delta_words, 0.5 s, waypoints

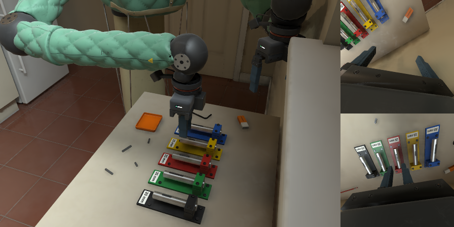R 37 471 575, 0 100 0, 33 0 94, 24. L 266 378 656, 0 100 0, 90 0 43, 110. Camera 1404, 0 59 81, 100 0 0

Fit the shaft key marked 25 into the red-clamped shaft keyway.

R up 26 tipaway 0 L right 0
